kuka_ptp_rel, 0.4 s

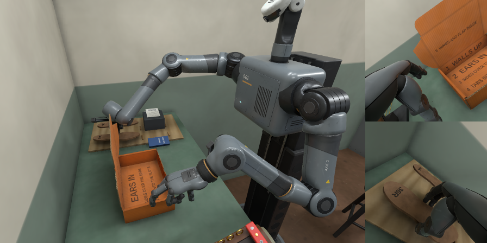R joints 83 46 -113 66 81 -79 137, 662 -377 909, 0 0 -100, -10 -99 0, 53, tips 17 13 124, 27 82 125, 6 83 125, -14 43 56. L joints 0 21 -14 133 11 -76 23, 522 193 1004, 20 -12 -97, -97 9 -21, 96, tips 16 13 122, 29 -105 124, 6 -107 124, -13 -40 67. Torso joints 717. Base. Camera 642 586 1495, -31 -82 -48, -94 34 2

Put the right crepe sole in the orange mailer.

R: PTP_REL {A1 4.10, A2 4.61, A3 1.49, A4 5.68, A5 0.14, A6 -3.87, A7 -0.46}
R: GRIP(38.2)
L: PTP_REL {A1 -0.18, A2 0.02, A3 0.06, A4 0.20, A5 0.01, A6 0.03, A7 -0.03}
L: GRIP(95.7)
